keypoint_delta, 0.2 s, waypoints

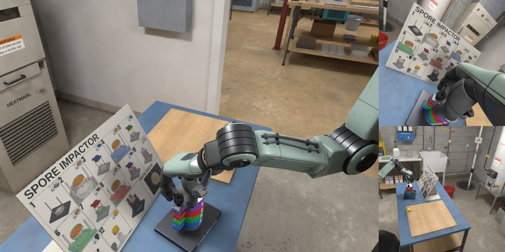R -7 557 478, 0 100 0, -77 0 64, 36, tips 19 29 148, 31 83 149, 8 84 150, -13 48 79. Base. Camera 1520, 2 57 82, 100 -3 0

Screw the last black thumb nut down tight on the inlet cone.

R498501503517499534482499467t500500500i500500500m500500500r500500499 B499500500
